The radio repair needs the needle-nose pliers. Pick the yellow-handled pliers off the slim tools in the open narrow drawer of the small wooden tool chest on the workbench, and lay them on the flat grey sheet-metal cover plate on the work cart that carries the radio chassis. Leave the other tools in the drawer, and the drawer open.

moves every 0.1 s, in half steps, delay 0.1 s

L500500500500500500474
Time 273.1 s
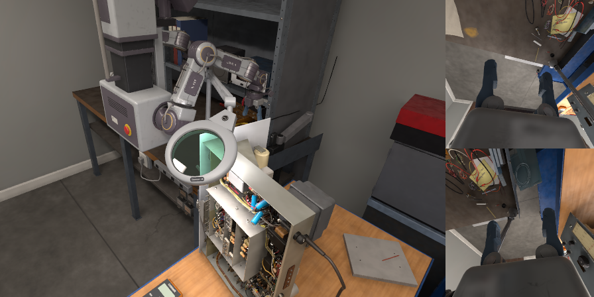C532 R540637534500600500569500428072e485562504 L464626604500600500569500427072e406564591

R502488509503502496500 L497510504502500498500
R504470521505504493500 L494528511505502493500
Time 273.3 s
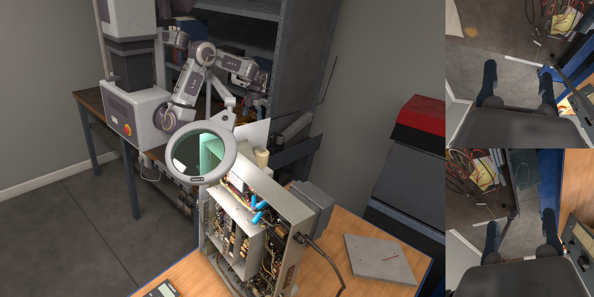C532 R540637534500600500569500428072e485562504 L464626604500600500569500427071e406564591

R509444540510506488500 L488552520510502488500
R511422557514510482500 L482572529516504483500
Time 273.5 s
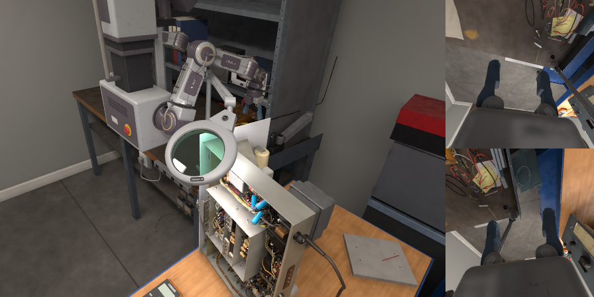C532 R540632537504600503567500426072e484561503 L463631606503600503568500427053e403565595

R515404568519512477500 L479588535521504477500
R516396574519514475500 L477598536521504474500
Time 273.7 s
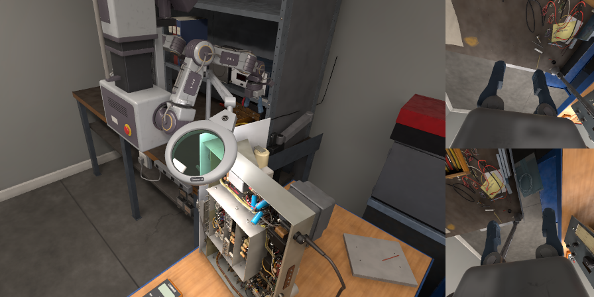C532 R541626541508599506565499424072e483561503 L461636608508599507568500426046e401566598

R516396574521512476500 L477602536522504472500
R515400572519512477500 L476602538524504472500
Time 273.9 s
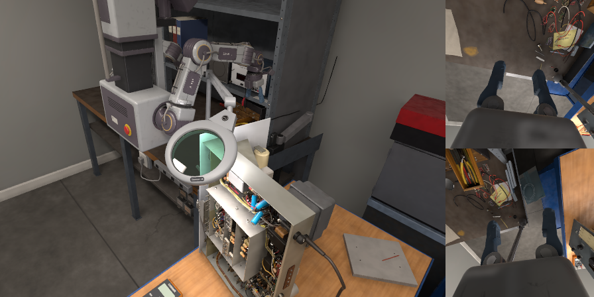C532 R543617548517598512562499422072e481560502 L459645612516598514567500425046e397569603

R513416560516510481500 L477596536523504474500
R510438545513508486500 L477588534521504477500
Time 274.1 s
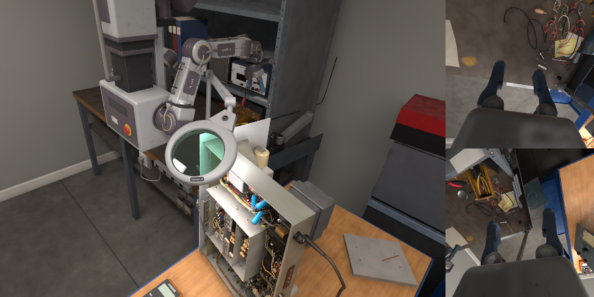C532 R544608554524596516559499419072e481560503 L457655615524595521566500425046e394573608

R507462528508504489500 L481572527516504481500
R504482513505502495500 L486554522513504486500e488540532
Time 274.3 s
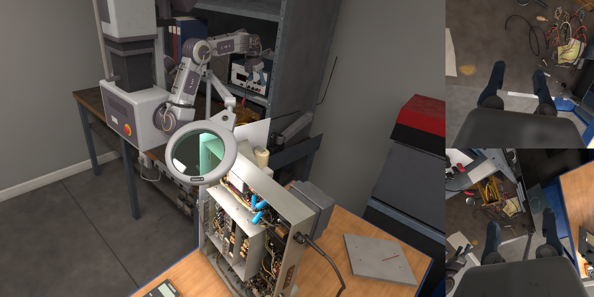C532 R545602558529594520557500418072e480560504 L455664618532591527564500423046e392578613

R501494504 L491534515508502491500e492528523
hold
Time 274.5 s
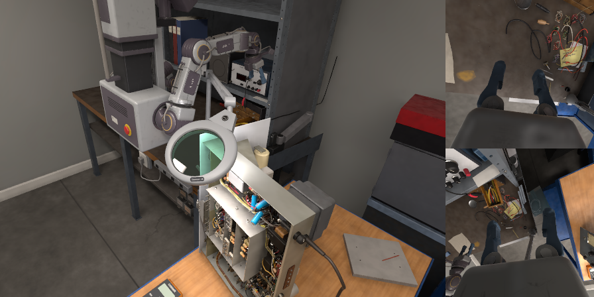C532 R545601559529593520557500418072e480560504 L454667620535589529564500423046e391582615

L498506502502500498500
L500500500
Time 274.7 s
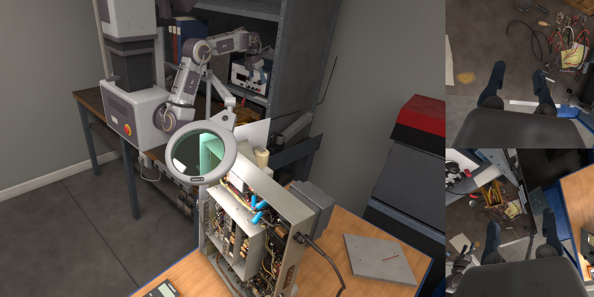C532 R545601559529593520557500418072e480560504 L454668620536589529564500423046e391582616

L500500500
hold
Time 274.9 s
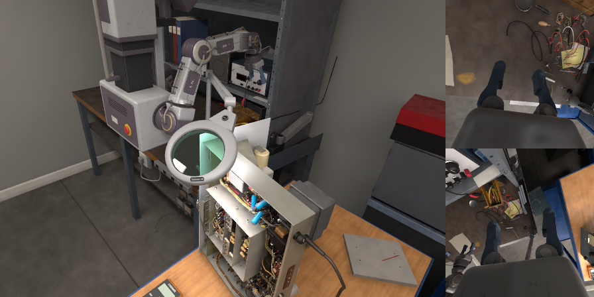C532 R545601559529593520557500418072e480560504 L454668620536588530564500423046e391582616

B500501495
B499503482
B498505466
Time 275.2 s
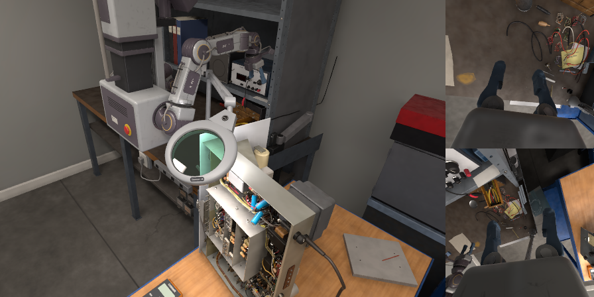C532 R545601559530593520556500417072e480560504 L454668620536588530563500423046e391582616

B498508451
B497510440
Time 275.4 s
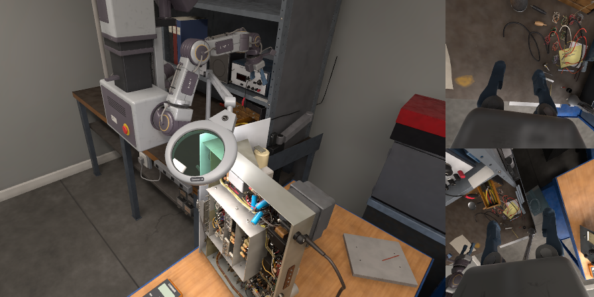C532 R546601553530593519552500415072e479560501 L458668619538588528559500420046e395582618

B497511434
B497510434
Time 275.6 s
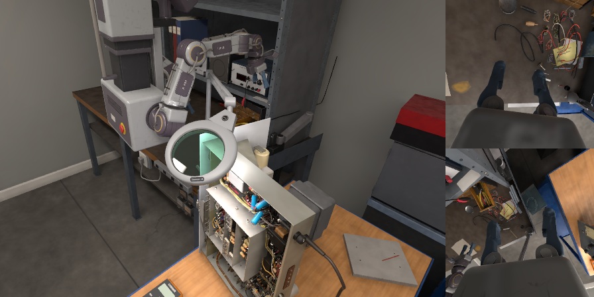C532 R547601543532593516545500410072e475560497 L466668616540588525552500415046e403582621

B497509440
B498508450
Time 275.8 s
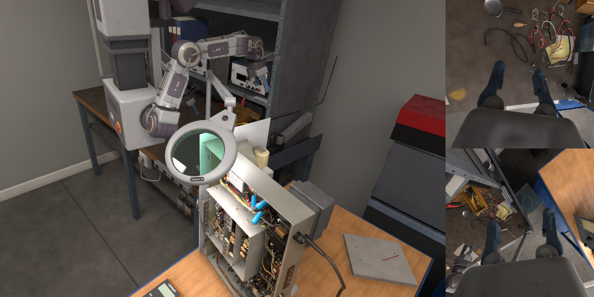C532 R547601530534593513535500406072e471560493 L474668612542588520543500410046e411582623

B498506463
B499503480
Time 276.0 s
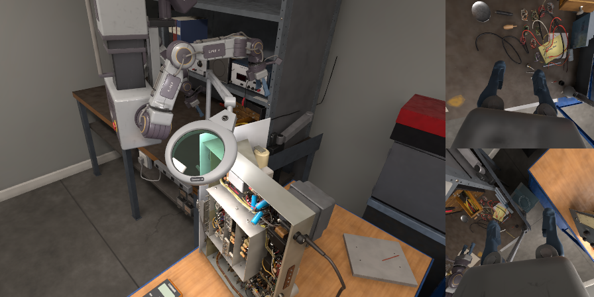C532 R546601521534593510528500404072e467560489 L480668608544588517536500407046e419582624

hold
hold
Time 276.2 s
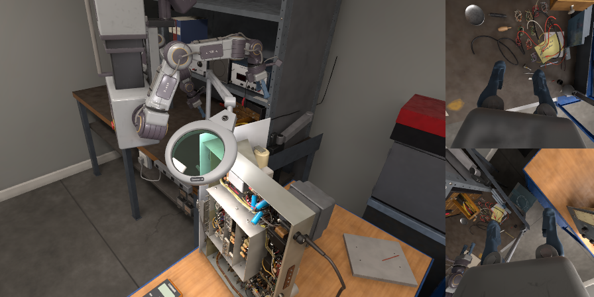C532 R546601516535593509524500403072e466560488 L482668606544588515532500405046e422582624

hold
hold
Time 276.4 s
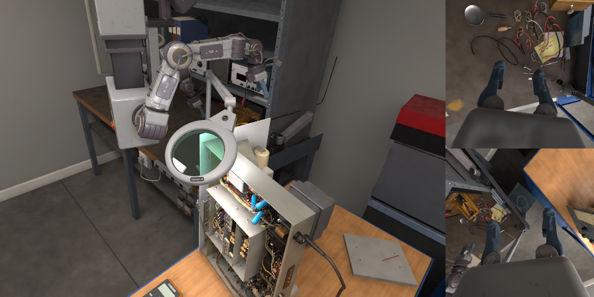C532 R546601517535593509524500403072e466560488 L482668606544588515532500405046e421582624

hold
R501482504501500496500 L519498497500496500500
R504462511502502490500 L542496496500492502500
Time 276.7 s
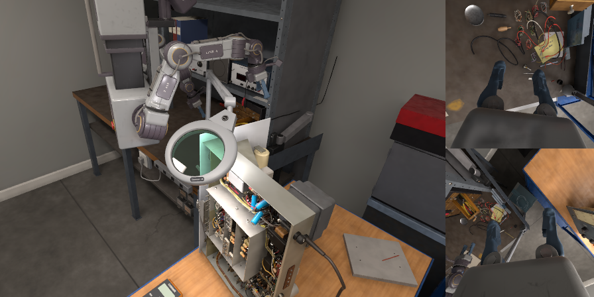C532 R546601517535593509524500403072e466560488 L482668606544588515532500405046e421582624

R507434518503502482500 L571494491500488502500
R508416522504502478500 L590494489498484502500
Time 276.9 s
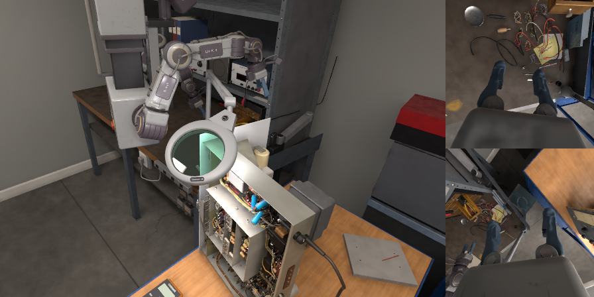C532 R546598518537592509524500403072e465560488 L485668606544589516534500406046e424581623

R509400526507502475500 L607492486498482502500
R509392528507504473500 L615490483498480502500
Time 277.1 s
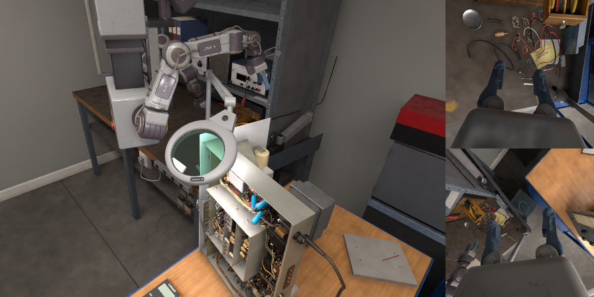C532 R547591519543590510523500403072e464560489 L493667605542589518539500408046e431581618

R508390530508504471500 L617490484500480502500
R508390530506502471500 L617490484500480502500
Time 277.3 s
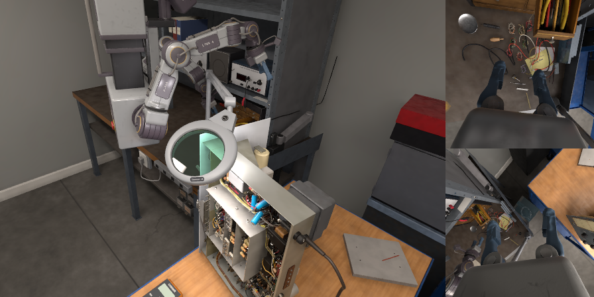C532 R548582522550586511522500402072e464560489 L503667604540590520544500410046e438582613

R509398528505502472500 L611492485498482502500
R507408526505502476500 L598492486498484502500
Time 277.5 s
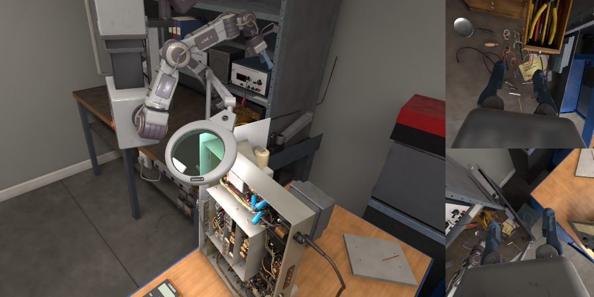C532 R548572524558581512521500402072e464561491 L513666602538590522550500413046e446585606

R506430520506502481500 L576494488500486502500
R506450513505502487500 L554494492500490500500
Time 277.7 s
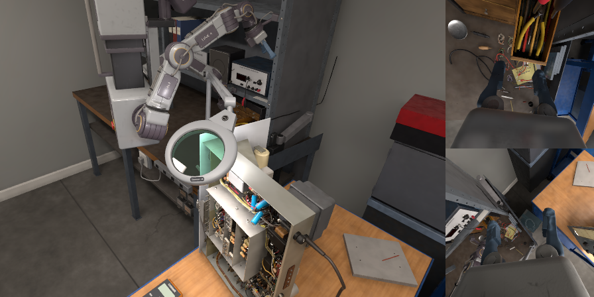C532 R549561527565575513520500402072e468563493 L524665601535591523555500417046e454591596

R505474507 L531496496
R503488505501500496500
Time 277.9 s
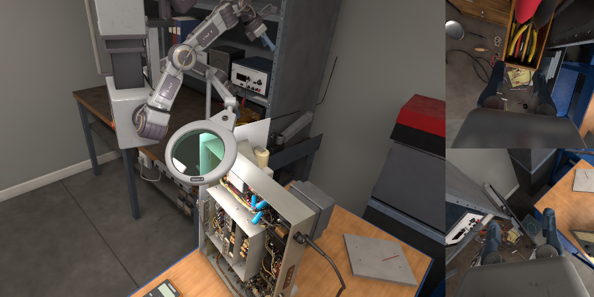C532 R549558528567573514520500402072e469564494 L528665600534591524557500418046e456592594

hold
L500500500
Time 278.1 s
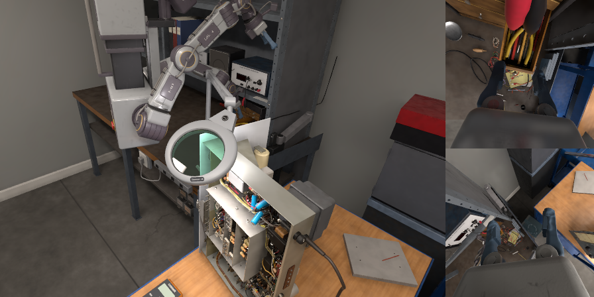C532 R550557529568572514519500402072e471564494 L530664600534591524558500419046e457593593

R500500500
hold
hold
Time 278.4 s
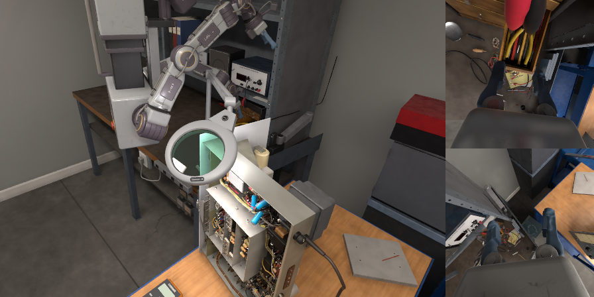C532 R550556529569571514520500402072e470564494 L530664600534591525558500419046e457593593

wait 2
L511508508503500494500
L523518517509500487500
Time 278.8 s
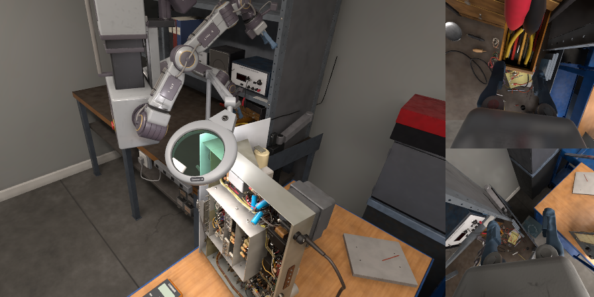C532 R550556529569571514520500402072e470564494 L530664600535591525558500418046e457593593

L539532528516500479500
L549540534520500471500
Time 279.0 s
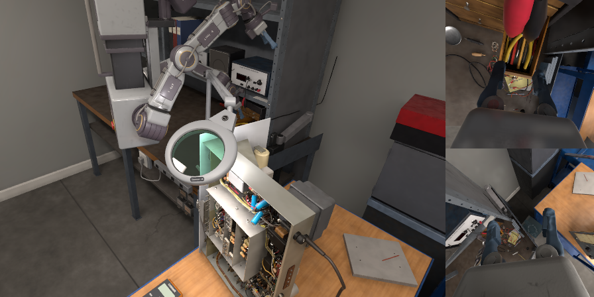C532 R550556529569571514520500402072e470564494 L532666602539588527558500419046e457594593

L554544537522500470500
L552544538522500470500
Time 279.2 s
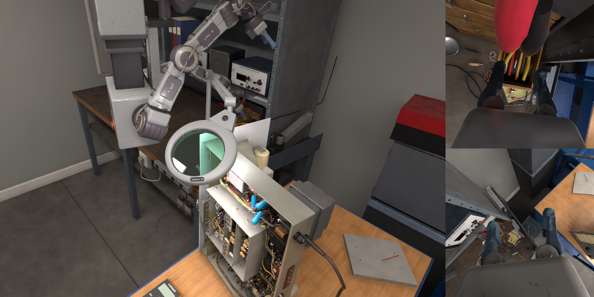C532 R550556529569571514520500402072e470564494 L537670605546583533558500419046e459598593

L545540533517500475500
L536538525512502482500
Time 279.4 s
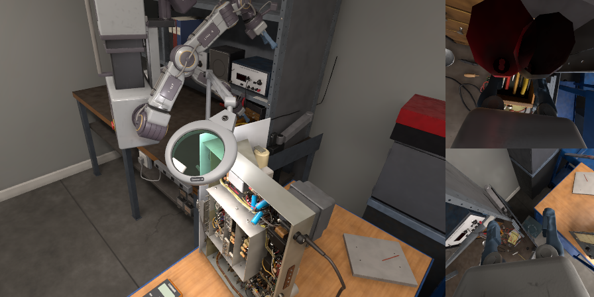C532 R550556529569571514520500402072e470564494 L542674609553576538558501419046e461603592

L529536520506502489500
L522534514
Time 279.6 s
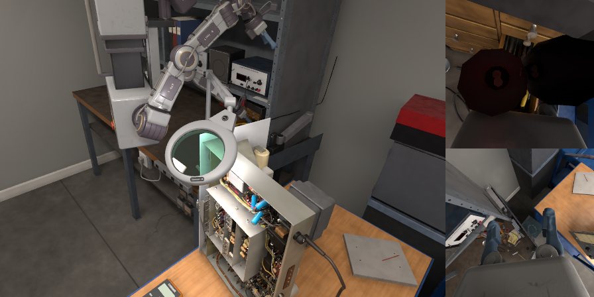C532 R550556529569571514520500402072e470564494 L545678611556572540558500419046e462608591

L507526505500500500500
L495518495497500504500
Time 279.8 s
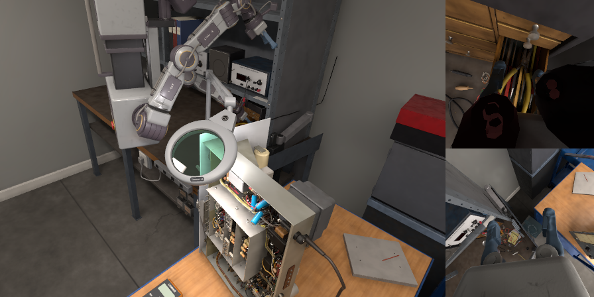C532 R550556529569571514520500402072e470564494 L546681612557571540558500418046e463612590

L482510486494500509500
L475506481492500511500
